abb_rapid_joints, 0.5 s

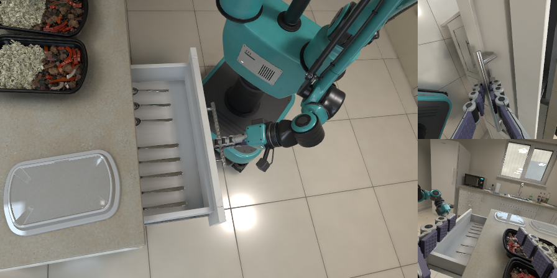R joints 51 20 131 86 106 89, 473 -336 300, 58 81 -7, 81 -58 -1, 116. L joints 7 29 158 43 73 27, 514 64 30, 37 -62 -69, 50 -50 71, 10. Torso joints 15. Camera 832 99 800, -38 -8 -92, -57 80 17
T_ROB_R: MoveAbsJ [51.2,19.8,130.9,85.9,105.6,89.2], vmax, fine, tool0;
T_ROB_R: g_MoveTo 116.0;
T_ROB_L: MoveAbsJ [6.5,28.5,158.2,43.5,72.6,27.1], vmax, fine, tool0;
T_ROB_L: g_MoveTo 9.8;
Set_torso [14.6];

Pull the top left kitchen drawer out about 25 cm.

T_ROB_R: MoveAbsJ [51.2,19.8,130.9,85.9,105.5,89.2], vmax, fine, tool0;
T_ROB_L: MoveAbsJ [9.0,27.6,159.6,43.9,74.4,25.3], vmax, fine, tool0;
T_ROB_L: g_MoveTo 0.0;
